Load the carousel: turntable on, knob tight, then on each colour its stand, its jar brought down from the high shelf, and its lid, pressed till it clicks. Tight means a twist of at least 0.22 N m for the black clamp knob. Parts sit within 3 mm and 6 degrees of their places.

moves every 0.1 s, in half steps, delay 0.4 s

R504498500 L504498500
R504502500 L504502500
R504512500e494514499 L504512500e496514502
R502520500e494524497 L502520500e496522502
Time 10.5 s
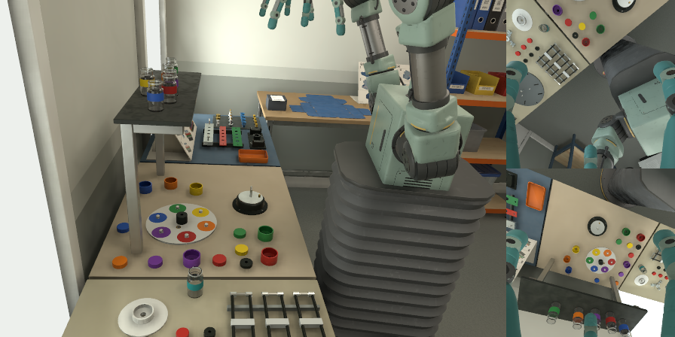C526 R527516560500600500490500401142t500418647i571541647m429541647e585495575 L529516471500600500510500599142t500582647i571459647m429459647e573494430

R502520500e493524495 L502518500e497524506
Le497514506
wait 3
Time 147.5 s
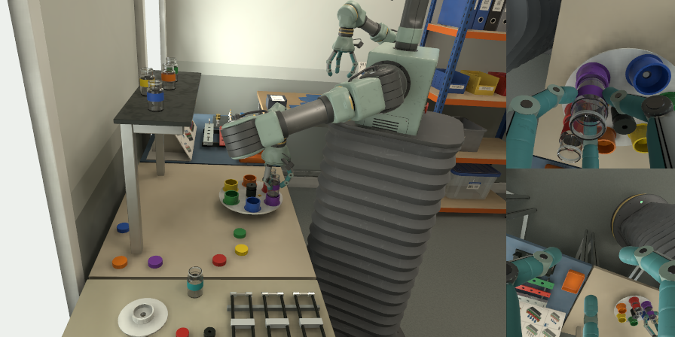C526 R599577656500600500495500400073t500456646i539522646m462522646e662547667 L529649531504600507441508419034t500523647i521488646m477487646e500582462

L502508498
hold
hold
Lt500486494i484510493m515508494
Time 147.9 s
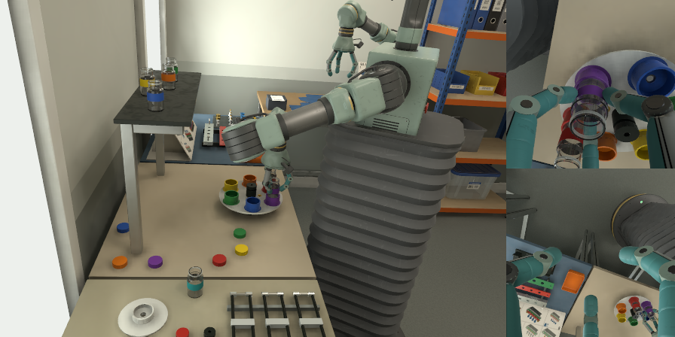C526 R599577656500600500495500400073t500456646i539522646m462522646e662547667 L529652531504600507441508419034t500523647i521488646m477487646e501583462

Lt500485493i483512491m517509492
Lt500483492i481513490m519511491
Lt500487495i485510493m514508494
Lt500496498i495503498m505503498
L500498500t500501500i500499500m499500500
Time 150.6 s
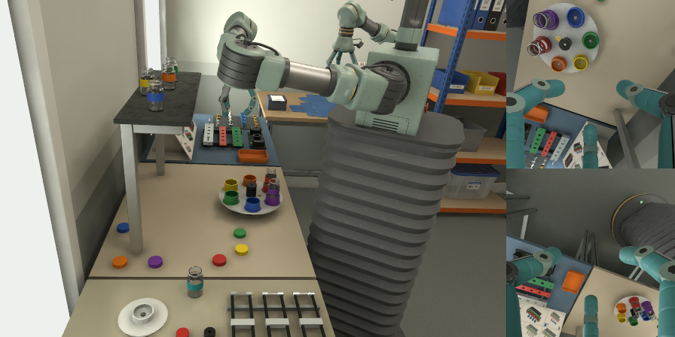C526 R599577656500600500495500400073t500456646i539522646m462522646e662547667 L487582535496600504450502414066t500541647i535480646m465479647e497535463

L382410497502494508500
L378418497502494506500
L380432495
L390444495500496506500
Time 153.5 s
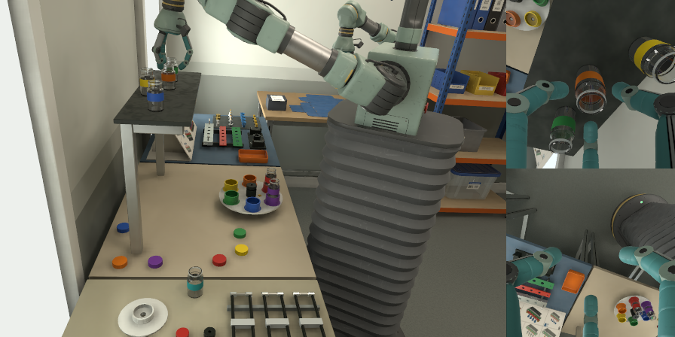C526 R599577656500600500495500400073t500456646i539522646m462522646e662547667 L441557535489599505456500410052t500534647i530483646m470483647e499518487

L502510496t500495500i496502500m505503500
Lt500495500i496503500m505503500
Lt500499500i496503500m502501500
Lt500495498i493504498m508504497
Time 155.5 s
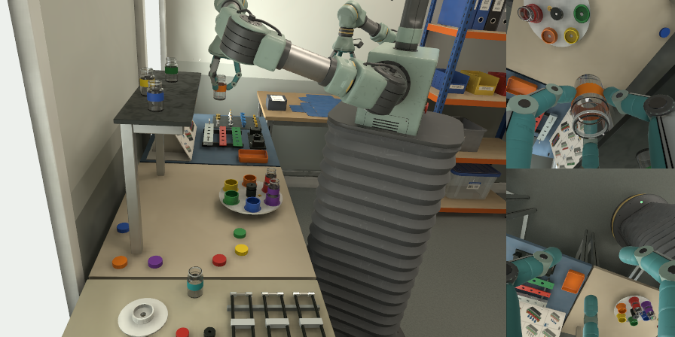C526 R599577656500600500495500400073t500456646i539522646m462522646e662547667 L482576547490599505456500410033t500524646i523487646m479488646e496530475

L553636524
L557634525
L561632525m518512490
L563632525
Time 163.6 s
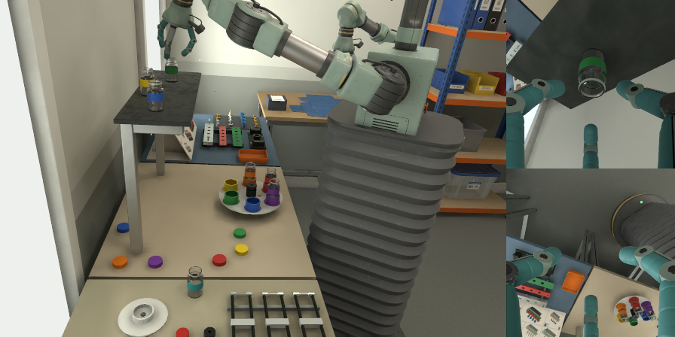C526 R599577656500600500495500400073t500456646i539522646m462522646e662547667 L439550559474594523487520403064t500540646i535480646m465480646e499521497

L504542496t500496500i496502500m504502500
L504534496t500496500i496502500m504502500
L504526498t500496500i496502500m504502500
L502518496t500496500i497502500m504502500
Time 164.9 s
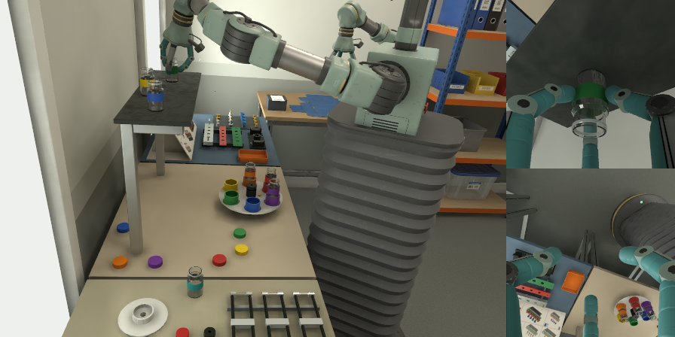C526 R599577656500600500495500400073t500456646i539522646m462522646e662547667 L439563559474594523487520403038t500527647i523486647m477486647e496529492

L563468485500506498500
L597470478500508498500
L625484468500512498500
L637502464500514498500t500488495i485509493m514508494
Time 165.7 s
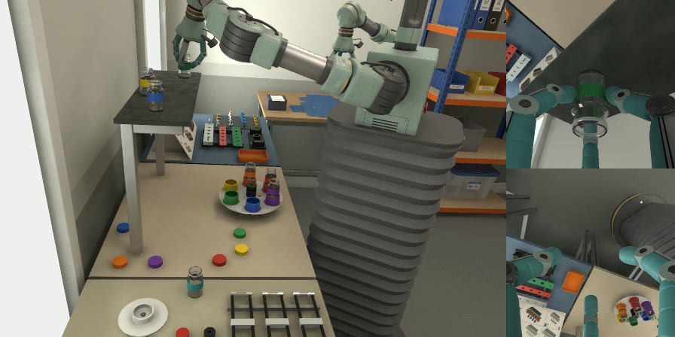C526 R599577656500600500495500400073t500456646i539522646m462522646e662547667 L455558556476594524482519404035t500526646i522487646m479488646e496527479

L562624459500516496500
L546632460500514498500
L532638459500512498500t500487495i484509492m515509493
L526638459502512500500t500490496i487507494m512507495
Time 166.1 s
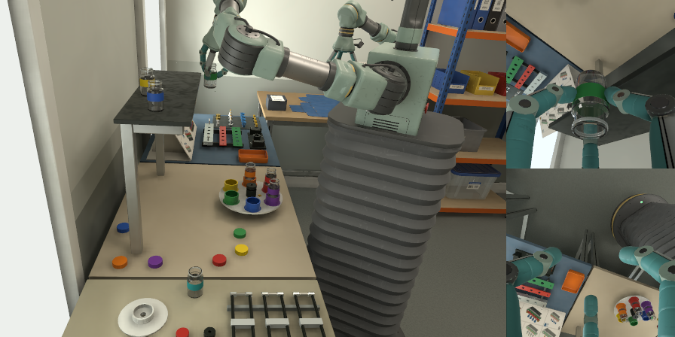C526 R599577656500600500495500400073t500456646i539522646m462522646e662547667 L475568550478594526474520406034t500526646i522487646m479488646e496536467

L524640459502512500500
L524638461500512500500
L528638459500512502500e524576453
L532636459500512502500e526570455
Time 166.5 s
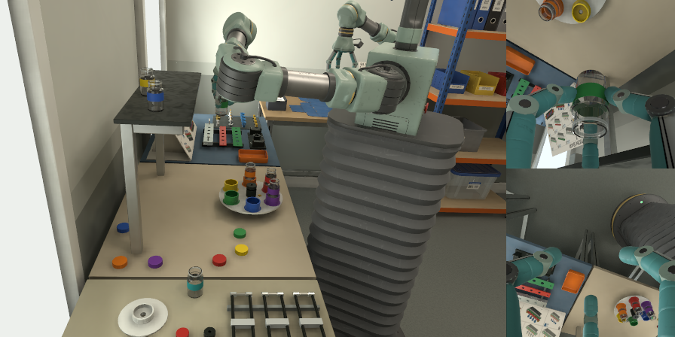C526 R599577656500600500495500400073t500456646i539522646m462522646e662547667 L482592543482594528466520408034t500526646i522487646m479488646e496551458

L536636456500512502500e530568455
L538634456500510502500e530566459
L534624458500508502500
L530610465500506502500
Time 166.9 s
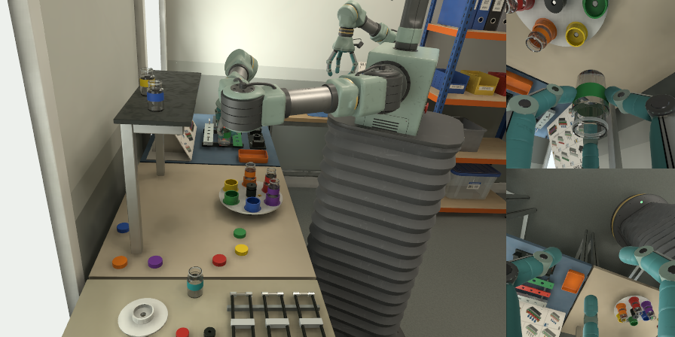C526 R599577656500600500495500400073t500456646i539522646m462522646e662547667 L486613538483594529461520410034t500526646i522487646m479488646e500564449

L523586473
L515560481500504500500
L507534488
hold
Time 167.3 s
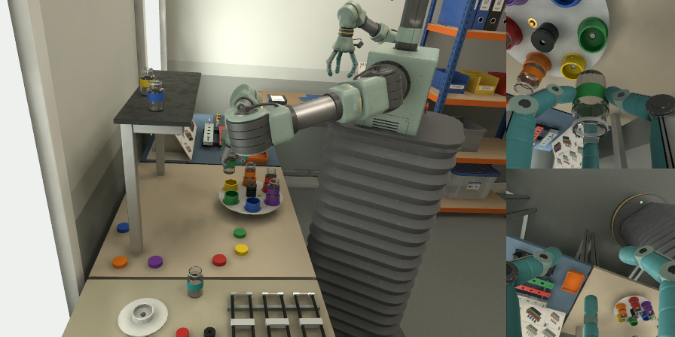C526 R599577656500600500495500400073t500456646i539522646m462522646e662547667 L491634531483594530456520413034t500526646i522487646m479488646e505574443

hold
hold
hold
hold
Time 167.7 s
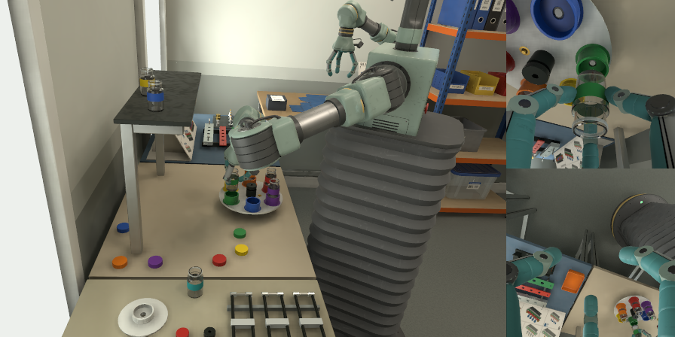C526 R599577656500600500495500400073t500456646i539522646m462522646e662547667 L494645528484594530454520413034t500526646i522487646m479488646e507578441

hold
L502496500
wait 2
L500502500498500500500
L500508502494500500500
L498514502
L500518500
L500520500498500500500
L502522498
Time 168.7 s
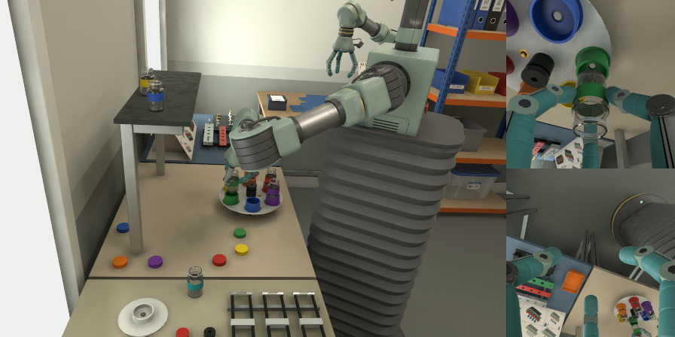C526 R599577656500600500495500400073t500456646i539522646m462522646e662547667 L494645528484594529454519413034t500526646i522487646m479488646e507578442

L502520498
L502516498
L502512498
L502510498
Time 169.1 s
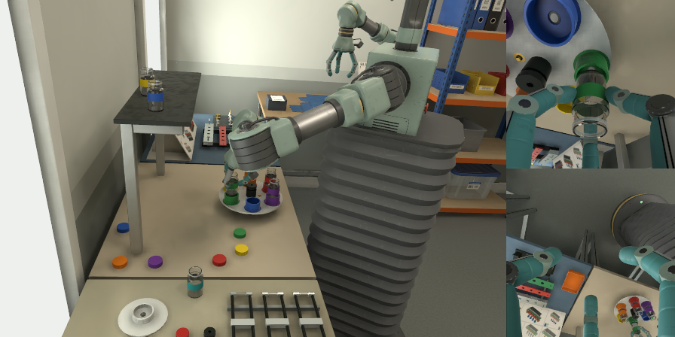C526 R599577656500600500495500400073t500456646i539522646m462522646e662547667 L493649529484595527454517413034t500526646i522487646m479488646e507580444

hold
Lt500489496i487508494m511507496
hold
hold
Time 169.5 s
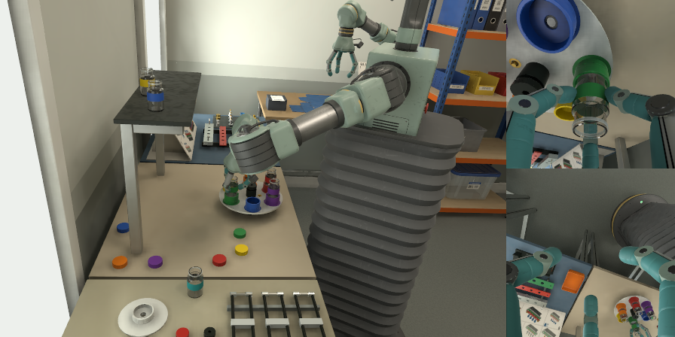C526 R599577656500600500495500400073t500456646i539522646m462522646e662547667 L493652529484595527454517413034t500526646i522487646m479488646e507581444

L502496500t500495498i493504497m506504498
Lt500501500i500500501m501500500
Lt500502500i501499500m499499500
L500492500t500502500i502499500m498499500
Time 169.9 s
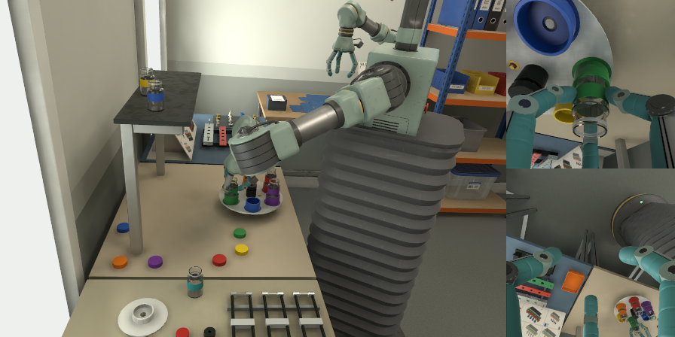C526 R599577656500600500495500400073t500456646i539522646m462522646e662547667 L493652529484595527454517413035t500526646i522487646m479488646e507582444

L502476498t500503500i503498499m497498499
L500452498t500508500i507496500m492495500e492472496
L500418494t500511500i510494500m489493500e490454490
L495390488t500510500m490494500e487436487
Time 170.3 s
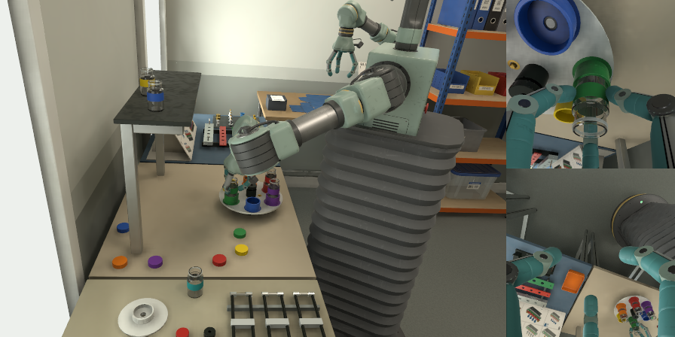C526 R599577656500600500495500400073t500456646i539522646m462522646e662547667 L493652529484595527454517413038t500528646i524487647m477487647e507582444

L489372474498500498500i506496500
L482366461496500496500m497499500
L476366447494500494500
L473368441494500494500
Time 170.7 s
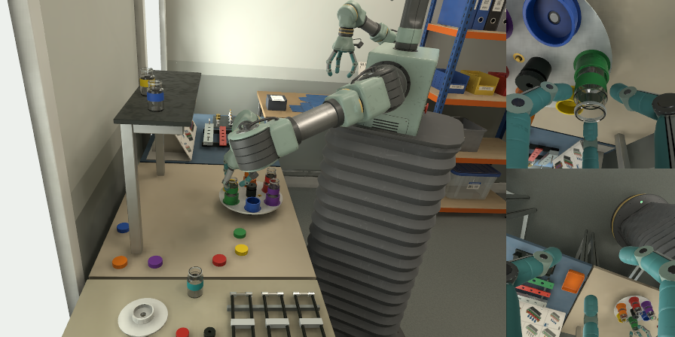C526 R599577656500600500495500400073t500456646i539522646m462522646e662547667 L493644529484595527454517413056t500537646i531482646m469482646e506576443

L471368437494500492500
L471368439494502494500
L473366441494502494500
L476364447494502494500
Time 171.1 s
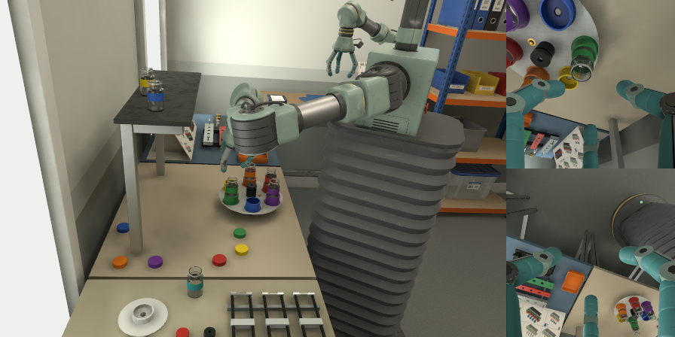C526 R599577656500600500495500400073t500456646i539522646m462522646e662547667 L490623523485596525454516413065t500541646i535480646m465480646e506563437

L476364449494500494500
L474362451494500494500e506428498
L470364449494500494500
L464366450494500494500
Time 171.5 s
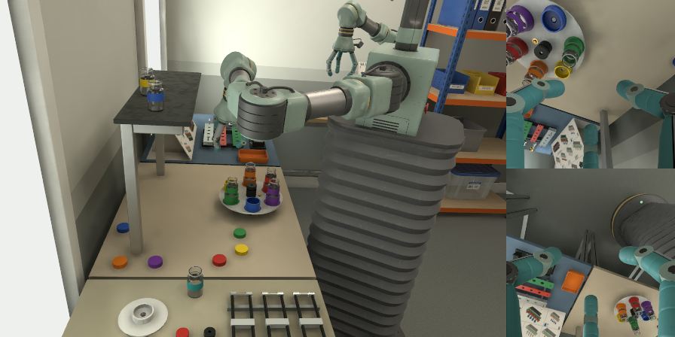C526 R599577656500600500495500400073t500456646i539522646m462522646e662547667 L485601513489597522454514412065t500541646i535479646m465480646e509552432

L454372448494500494500
L444378446
L427390443496500496500
L415402440494500496500
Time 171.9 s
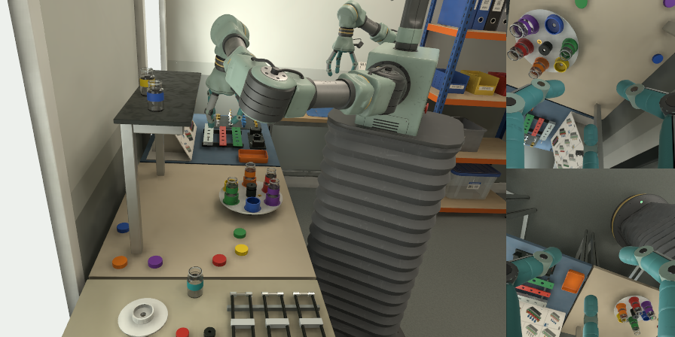C526 R599577656500600500495500400073t500456646i539522646m462522646e662547667 L480579505492598519454513412065t500541646i535479646m465480646e510541431

L399420438494500494500
L391436439
L389456443496500496500
L396474451496500498500
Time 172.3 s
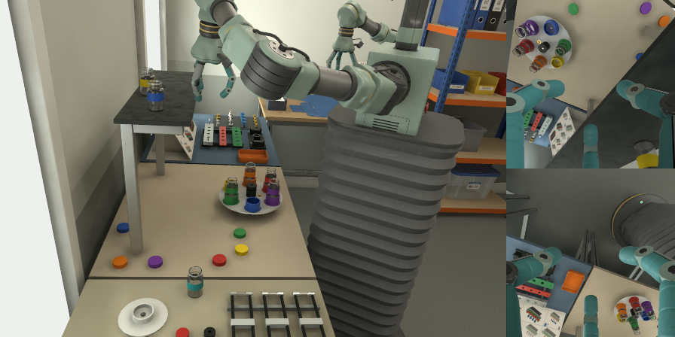C526 R599577656500600500495500400073t500456646i539522646m462522646e662547667 L471560496495599516455512412065t500541646i535479646m465480646e510530435

L416488462
L441498475496500500500
L469500485
L488502493
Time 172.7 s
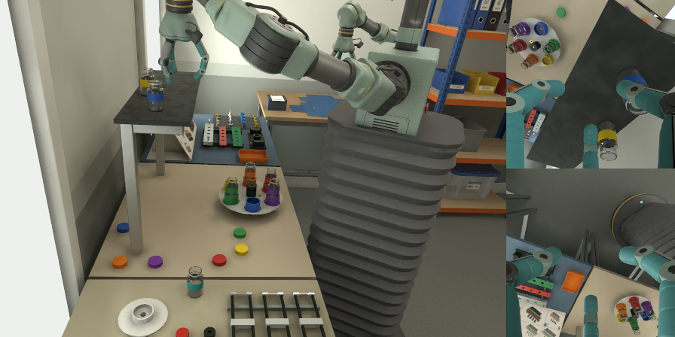C526 R599577656500600500495500400073t500456646i539522646m462522646e662547667 L453550487499599514455512412065t500541646i535479646m465480646e508520445

hold
hold
hold
hold
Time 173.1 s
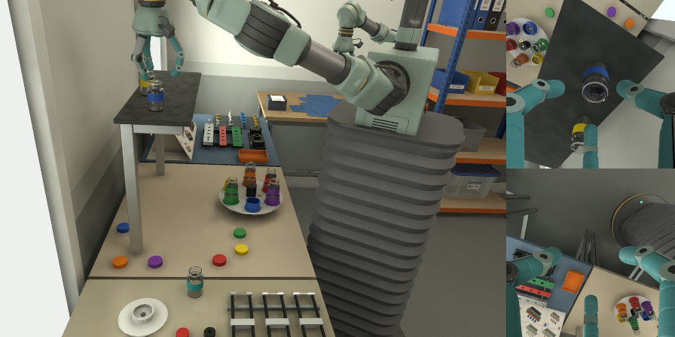C526 R599577656500600500495500400073t500456646i539522646m462522646e662547667 L443550483500599513455511411065t500541646i535479646m465480646e505518453

hold
hold
hold
L504498500
hold
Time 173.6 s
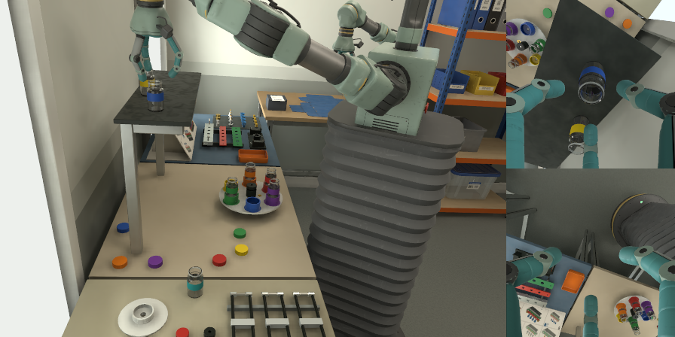C526 R599577656500600500495500400073t500456646i539522646m462522646e662547667 L443550482499599513455511411065t500541646i535479646m465480646e505518453

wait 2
L502510500t500496500i496502500m504502500
L502524500
L502538500t500496500m504502500
L502542500t500496500i496502500m504502500
L502544498t500496500i496502500m504502500
L504542498t500496500i497502500m504502500
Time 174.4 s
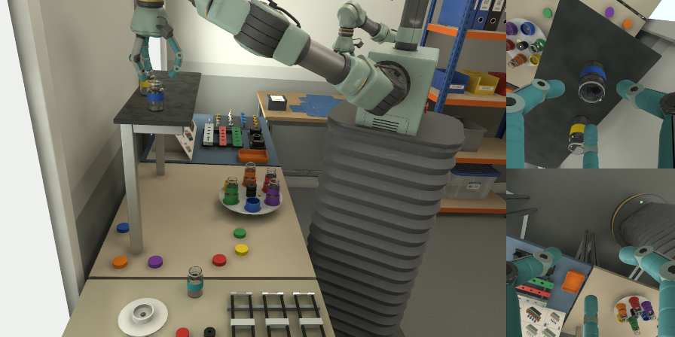C526 R599577656500600500495500400073t500456646i539522646m462522646e662547667 L443551483499599512455511411062t500539646i534480646m466481646e505519452

L504536498t500496500i497502500m504502500
L504526500t500496500i497502500m504502500
L502516500t500496500i497502500m504502500
L502510500t500496500i497502500m504502500
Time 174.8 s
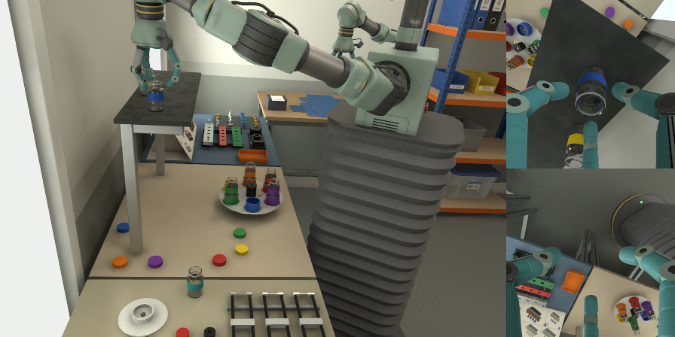C526 R599577656500600500495500400073t500456646i539522646m462522646e662547667 L443558483499599512455511411052t500534646i529483646m471483646e505524449

Lt500496500i497502500m504502500
Lt500496500i497502500m504503500
L504498498t500496500i497502500m504503500
Lt500501500i497502500m501501500
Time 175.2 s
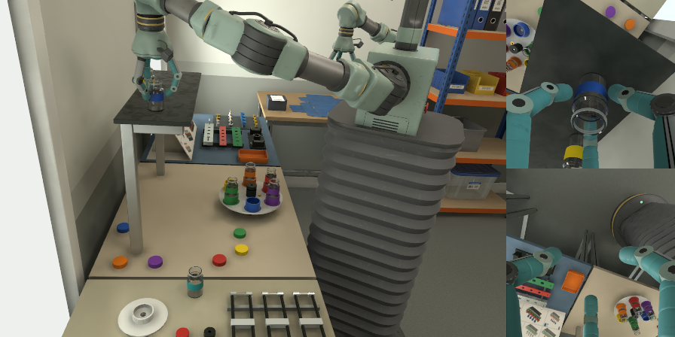C526 R599577656500600500495500400073t500456646i539522646m462522646e662547667 L443563483499599512455511411042t500529646i526485646m476486646e504526447

L504496498t500498499i497502499m504502498
L504494498t500491497i489506496m512507495
L512484501t500484494i482510492m519511491
L528474505t500483493i481511490m519511490
L561470515i481511490
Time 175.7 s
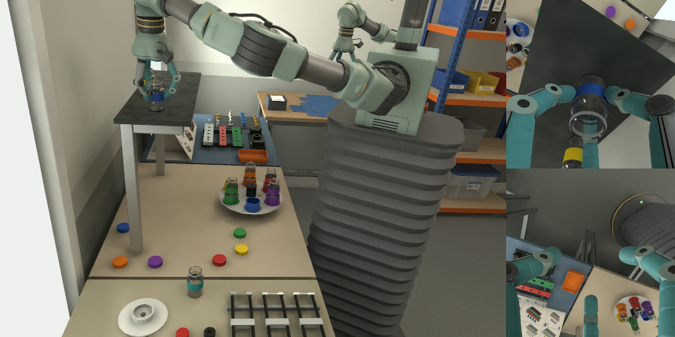C526 R599577656500600500495500400073t500456646i539522646m462522646e662547667 L443563483499599512455511411037t500527647i523486647m478487647e504527447

L593474524t500487495i484509492m515510492
L619486531t500490496i487507494m512508494
L634498534t500488495i485508493m514509493
L638516538t500486494i483509492m516510492
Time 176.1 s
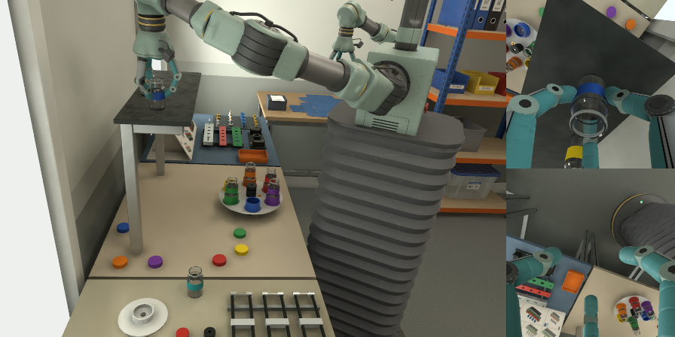C526 R599577656500600500495500400073t500456646i539522646m462522646e662547667 L445561483499599512455511411033t500525646i522487646m480488646e506526445

L636530542t500485493i481511490m518511490
L628550542
L618568543t500485494
L602590541i482510491
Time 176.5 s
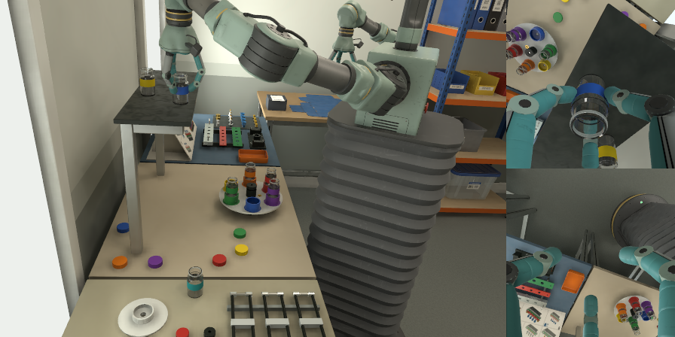C526 R599577656500600500495500400073t500456646i539522646m462522646e662547667 L463559489498599512455510411033t500525646i522487646m480488646e511529434

L586606540502500496500
L566620537
L550628536
L538632534
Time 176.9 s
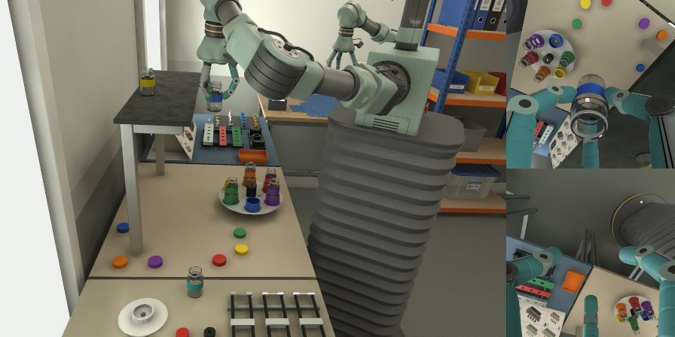C526 R599577656500600500495500400073t500456646i539522646m462522646e662547667 L483568496498599512455510411033t500525646i522487646m480488646e512536429

L531634533
L528636535e487556515
L530634535
L536632538
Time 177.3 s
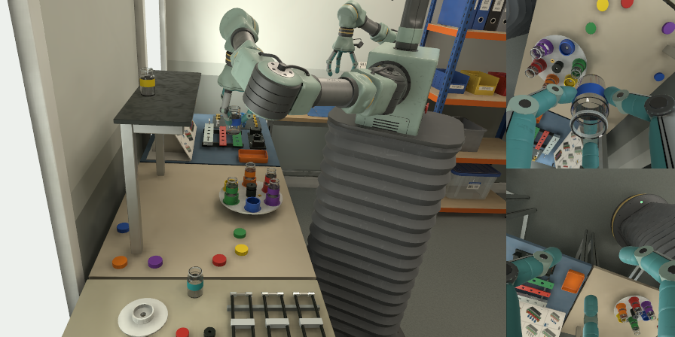C526 R599577656500600500495500400073t500456646i539522646m462522646e662547667 L494587502499599512455511411033t500525646i522487646m480488646e511547429

L544628540
L552626542
L556622544
L554612540502500502500
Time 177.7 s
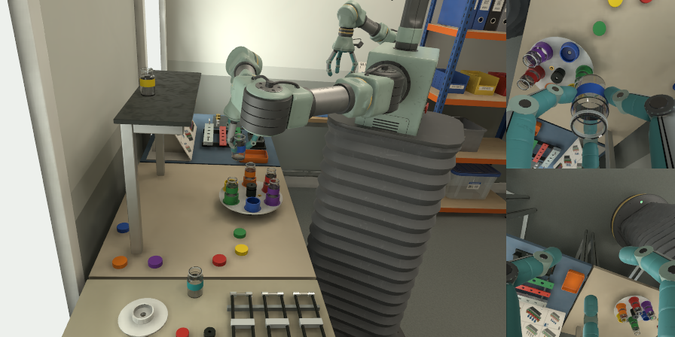C526 R599577656500600500495500400073t500456646i539522646m462522646e662547667 L498610508500599512455511411033t500525646i522487646m480488646e509556432

L548600534
L537576524
L525554515
L514530507
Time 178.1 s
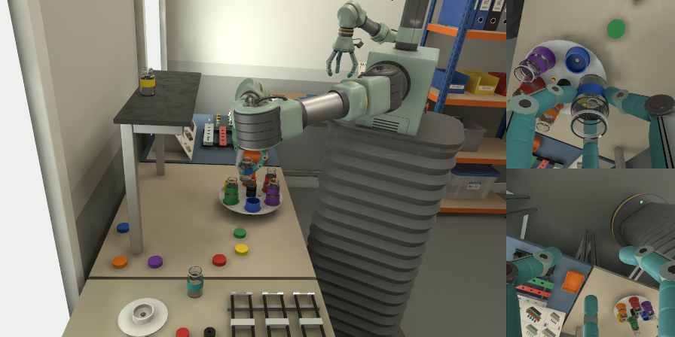C526 R599577656500600500495500400073t500456646i539522646m462522646e662547667 L506631515500599512455511411033t500525646i522487646m480488646e506568439

Lt500490496i488507495m511508495
hold
hold
Lt500489496
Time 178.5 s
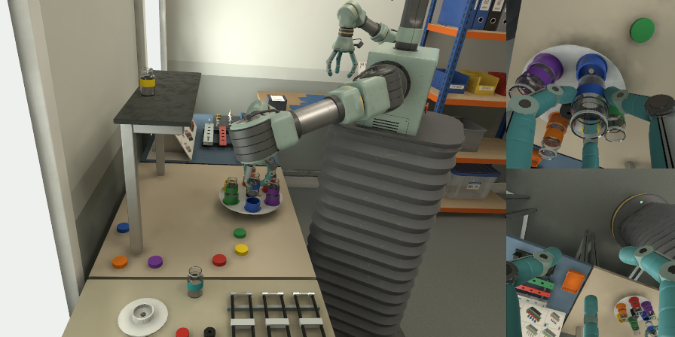C526 R599577656500600500495500400073t500456646i539522646m462522646e662547667 L511644519499599513455511411033t500525646i522487646m480488646e506575443

hold
hold
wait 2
L500496496
hold
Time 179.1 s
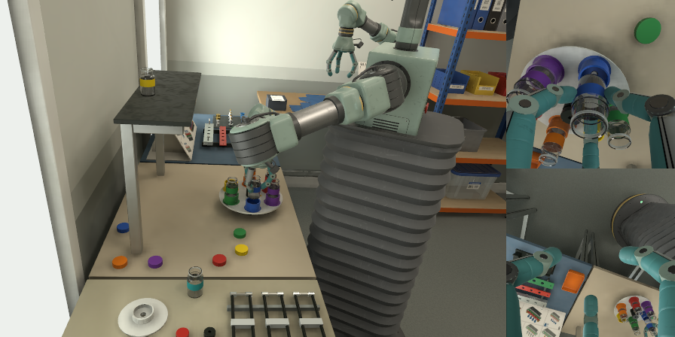C526 R599577656500600500495500400073t500456646i539522646m462522646e662547667 L512645520499599513455511411033t500525646i522487646m479488646e506576443

hold
L502498498
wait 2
L502504498496500502500
L502512498494500502500
L500518498e493504518
L502522498
L502522498
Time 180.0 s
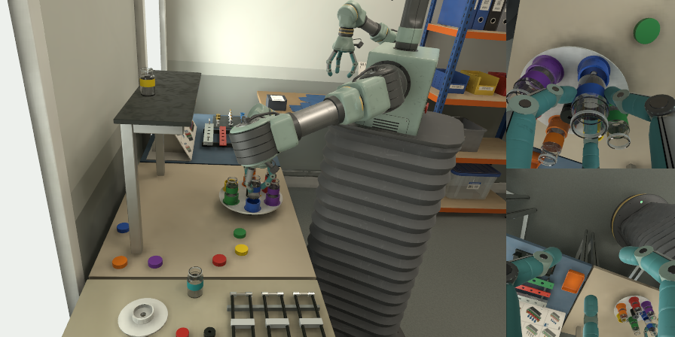C526 R599577656500600500495500400073t500456646i539522646m462522646e662547667 L512645520499599513455511411033t500525646i522487646m479488646e506576443

L502522498
L502520498
L502516498
L502512498
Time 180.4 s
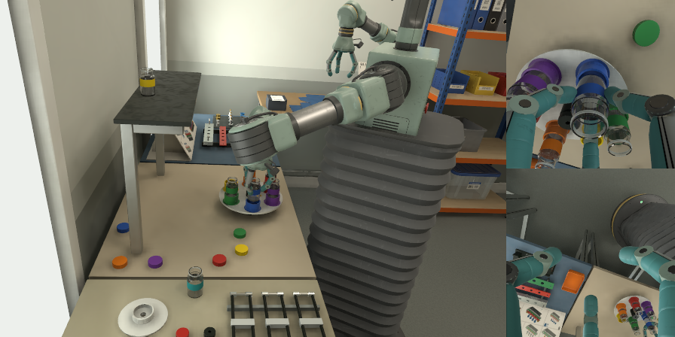C526 R599577656500600500495500400073t500456646i539522646m462522646e662547667 L512648520498599510455508411033t500525646i522487646m479488646e505577445

L500510498
hold
hold
hold
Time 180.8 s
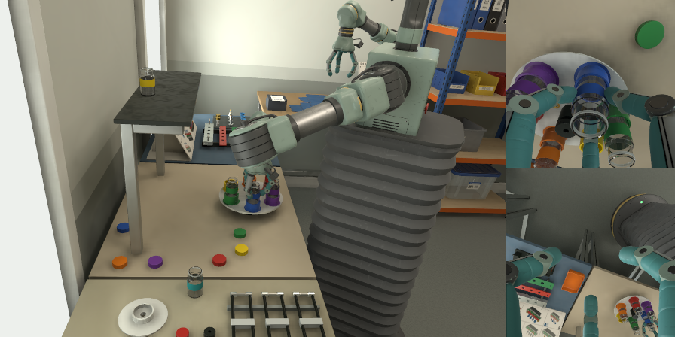C526 R599577656500600500495500400073t500456646i539522646m462522646e662547667 L512651519498599510455508411033t500525646i522487646m479488646e505579445

Lt500492497i491506496m509505496
L502498500t500497499i497502499m503502499
Lt500501500i501500500m499500500
L502492500t500502500i502499500m498499500
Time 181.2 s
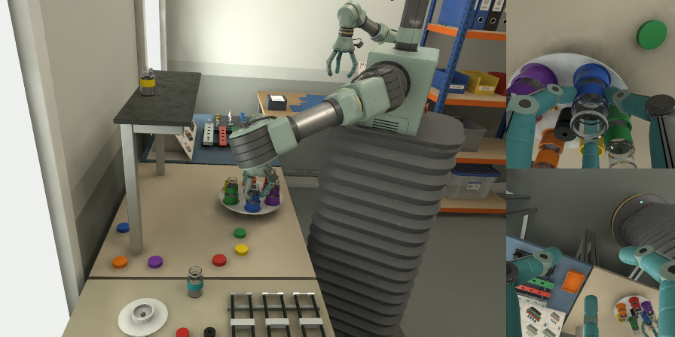C526 R599577656500600500495500400073t500456646i539522646m462522646e662547667 L511653520498599510455508411034t500525646i522487646m479488646e506579445

L502474498t500503500i503498500m497499500
L500450498t500504500i503498500m497498500
L496414498t500512500i510494500m489493500
L492386498500500502500t500511500i510494500m489493500
L478366497t500509500e484420499
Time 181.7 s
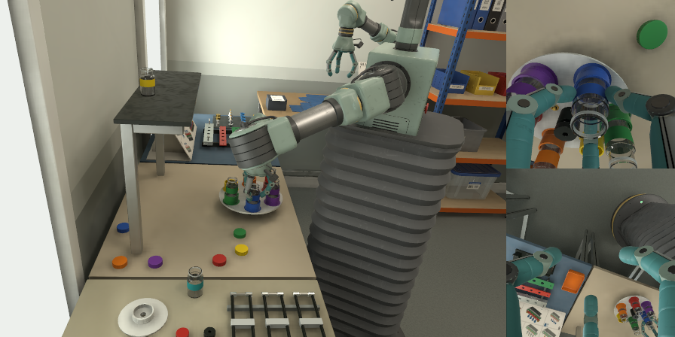C526 R599577656500600500495500400073t500456646i539522646m462522646e662547667 L512652520498599510455508411038t500528646i524486646m477487646e505579445

L464360496498496504500m495497500
L450360496498494504500
L440364499498494506500
L434366497498494506500
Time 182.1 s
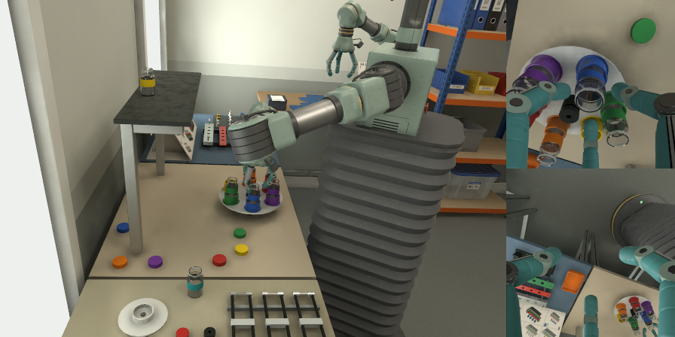C526 R599577656500600500495500400073t500456646i539522646m462522646e662547667 L511639520497599510455508411059t500539646i533481646m468481646e504570444

L430366497498494508500
L430366497498492508500
L432366497500492508500
L432366497500492508500
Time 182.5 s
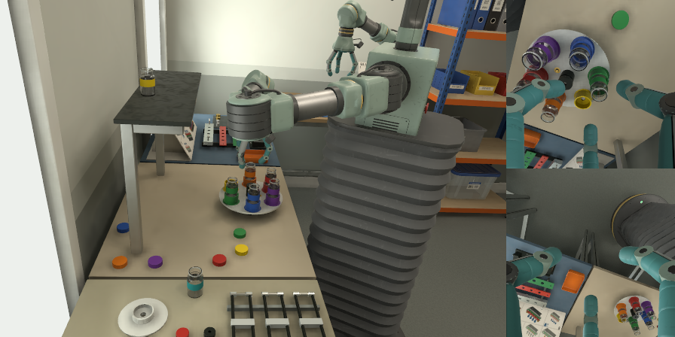C526 R599577656500600500495500400073t500456646i539522646m462522646e662547667 L502616520494599509457506410065t500541646i535480646m465480646e502557444

L430368497500492508500
L422372495500494508500
L416378496500494508500
L406386494502494508500
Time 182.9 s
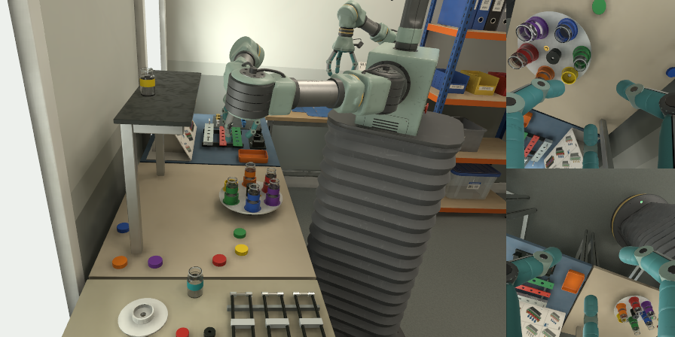C526 R599577656500600500495500400073t500456646i539522646m462522646e662547667 L490595519490599509461504408065t500541646i535480646m465480646e502545445

L396394493502492508500
L383408491502492508500
L375418490502494508500
L369430488502494508500
